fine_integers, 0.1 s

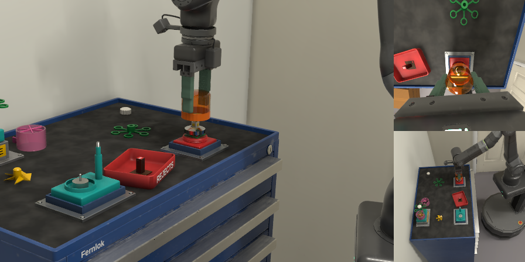R 505 -104 99, 0 0 -100, -24 -97 0, 56. Base. Camera 210 1123 445, 22 -93 -31, -97 -24 3
50511,-10379,9932,-31155,3823,-4,5630,0,0,0

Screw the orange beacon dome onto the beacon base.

50397,-10330,9083,-31159,3825,-2,4634,-9,5,0
